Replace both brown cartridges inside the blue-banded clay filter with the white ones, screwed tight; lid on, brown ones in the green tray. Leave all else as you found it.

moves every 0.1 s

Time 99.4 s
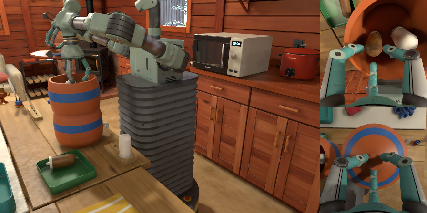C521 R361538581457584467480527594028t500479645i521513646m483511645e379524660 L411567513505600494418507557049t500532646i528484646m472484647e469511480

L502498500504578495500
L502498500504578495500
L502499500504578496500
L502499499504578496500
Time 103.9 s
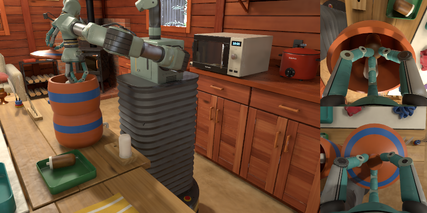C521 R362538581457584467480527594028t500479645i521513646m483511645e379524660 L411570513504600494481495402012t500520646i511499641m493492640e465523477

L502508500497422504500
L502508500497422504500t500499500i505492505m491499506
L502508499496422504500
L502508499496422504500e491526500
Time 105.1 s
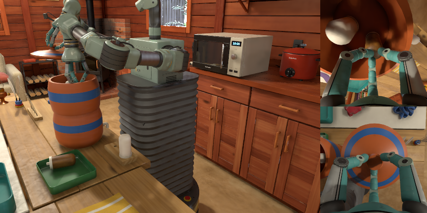C521 R362538582457584467480527594028t500479645i521513646m483511645e379524660 L411570513503600494599498517012t500520646i510497641m492491641e461535477

Li508492506
L502507499m491498505
L502500499500502499500t500503500i510491506m489497505
L502493499500507498500t500506500i513490506m486496505
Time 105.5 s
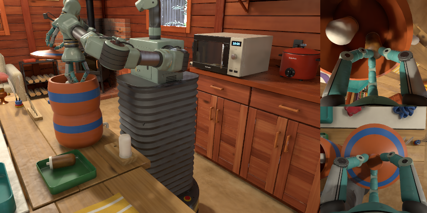C521 R362538582457584467480527594028t500479645i521513646m483511645e379524660 L411569514504600494599497517015t500522646i510496641m490490642e461535477

L501492498501526497500t500507500i515489506m484495505
L501493499502548497500i512492504m486495504
L502494500503565496500m494498501
Rt501523488i458480466 L503496501504573496500i502499500
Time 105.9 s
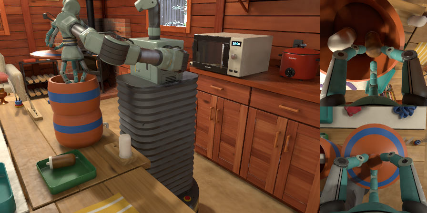C521 R361538581457584467481527594028t500479645i521513646m483511645e379524660 L411568513505600494595493468040t500528646i525486647m475486646e462530477

L503498500504576495500
L502499500504577495500e504487501
L502499499504577495500
L501499500504577496500
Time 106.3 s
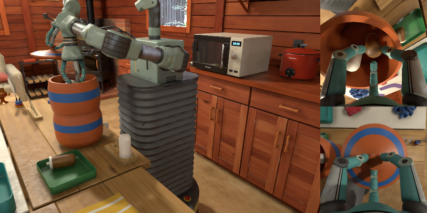C521 R361538581457584467480527594028t500479645i521513646m483511645e379524660 L411568513505600494540492409041t500528646i525486647m475486646e464525477

L502498500504577496500
L502498500504577496500
L502498500504577495500
L502499500504577495500
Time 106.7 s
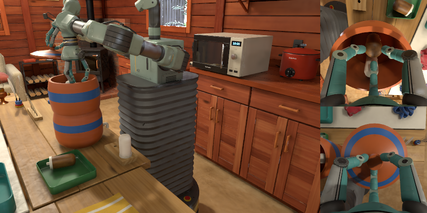C521 R361538581457584467480527594028t500479645i521513646m483511645e379524660 L411568513505600494460497408041t500528646i525486647m475486646e466520478

L502499500503577495500e502491503
L502499500504577496500
L502499500504577496500
L502499499504577496500
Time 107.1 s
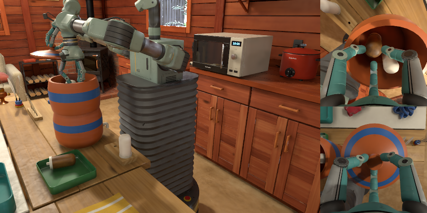C521 R361538581457584467481527594028t500479645i521513646m483511645e379524660 L411568513505600494405503468041t500528646i525486647m475486646e467517478

L502499499504577496500
L502498499504577496500
L502498500504577495500
L502499500503577495500
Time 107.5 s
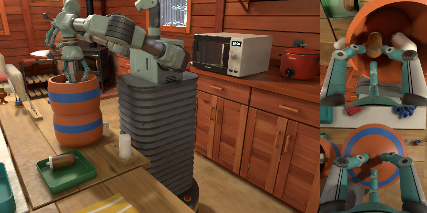C521 R361538581457584467480527594028t500479645i521513646m483511645e379524660 L411568513505600494413507548041t500528646i525486647m475486646e468513479

L502499500503577496500
L502499500504577496500
L502499500504577496500
L502498500504577495500
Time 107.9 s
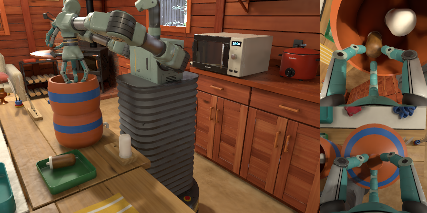C521 R361538581457584467481527594028t500479645i521513646m483511645e379524660 L411568513504600494477507597041t500528646i525486647m475486646e469510480

L502499500504577495500e499497503
L502499500504578495500
L502499500504578496500
L502498500504577496500
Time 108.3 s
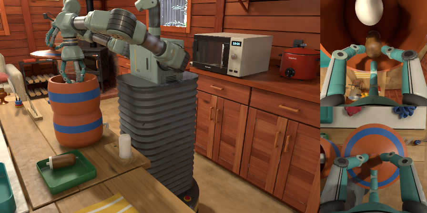C521 R361538581457584467480527594028t500479645i521513646m483511645e379524660 L411568513505600494557502582041t500528646i525486647m475486646e469508481

L502498500503577496500
L502498500503573496500
L502499500502554496500
L502499500501532498500
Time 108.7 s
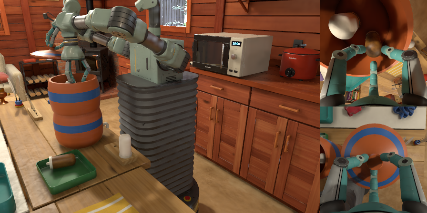C521 R361538581457584467480527594028t500479645i521513646m483511645e379524660 L411568513505600494597497525041t500528646i525486647m475486646e470506482

hold
hold
hold
hold
L502508500t500497500i496502500m503502500
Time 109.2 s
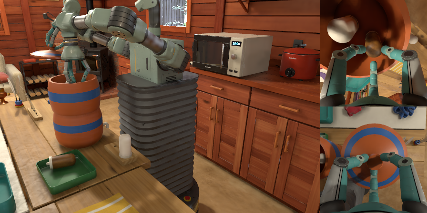C521 R361538581457584467481527594028t500479645i521513646m483511645e379524660 L411568513504600494598497518041t500528646i525486647m475486646e470506482

L502516499t500496500m504502500
L502516499500497500500i496502500m504502500
L502510499500491500500t500496500i497502500m504502500
L502506499499471502500t500496499i493504497m507504498
